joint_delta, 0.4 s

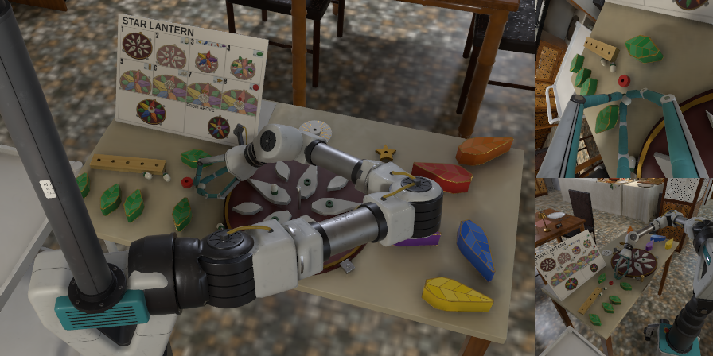R joints 69 72 -86 109 -66 39 -57, 506 -127 38, 21 69 -70, -21 -66 -72, 11, tips 0 -10 199, 12 5 199, -12 6 199. Torso joints 293. Base. Camera -511 -263 1304, 63 -2 -78, -8 -100 -4

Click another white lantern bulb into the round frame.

R579556497522545606698489t500502499i491498497m508497497 B500500500
